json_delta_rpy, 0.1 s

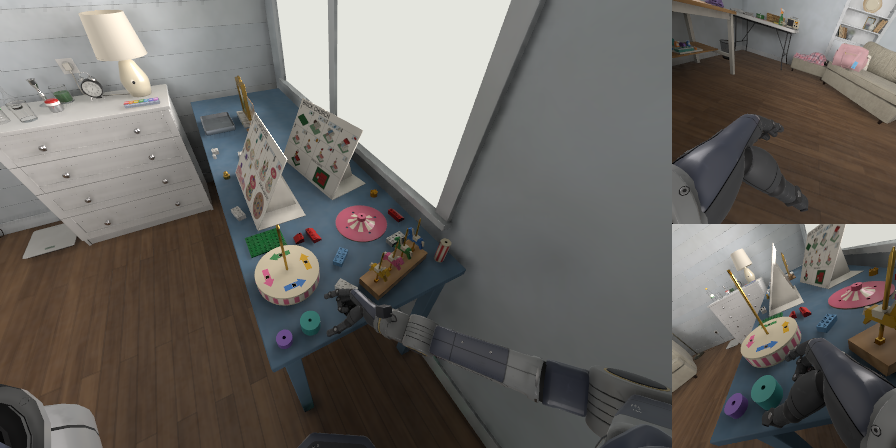R 431 37 821, -13 86 -50, 99 15 0, 59, tips 15 -3 125, 16 97 126, 6 44 74, -10 40 66, -21 39 60. L 46 438 628, 37 67 -65, 87 -49 0, 96, tips 15 12 123, 21 -106 124, 4 -106 125, -13 -107 122, -28 -104 102. Base. Head 3 45. Camera 113 5 1471, 71 4 -71, 5 -100 0

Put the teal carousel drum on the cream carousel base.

{"right": {"position": {"x": -1.3, "y": 9.9, "z": -6.6}, "rotation": {"roll": 0.3, "pitch": 0.0, "yaw": 0.0}, "grip": 0.55}}
